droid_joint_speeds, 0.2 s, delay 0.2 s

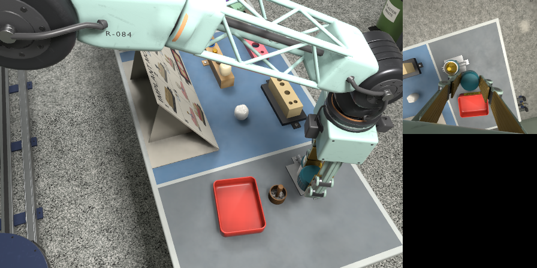R joints 12 63 52 0 65 -167, 1051 -214 135, 0 0 -100, -42 -91 0, 58. Torso joints 207. Camera 689 -492 858, 18 53 -83, 95 -31 1

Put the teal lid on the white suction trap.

[-0.09, 0.19, -0.26, 0.01, 0.05, -0.08, 0.73, 0.000]
